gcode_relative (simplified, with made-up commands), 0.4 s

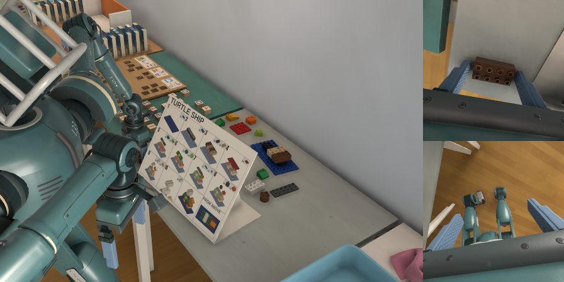R 330 -124 1112, 0 0 -100, 0 -100 0, 110. L 17 545 778, 0 1 -100, 85 -53 0, 77. Base. Camera 676 -697 1795, -24 79 -57, 95 30 1

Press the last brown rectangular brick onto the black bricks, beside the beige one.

T2 G91 G1 X-0.1 Y0.0 Z0.0 A0.0 B-0.5 C0.0 S51.1
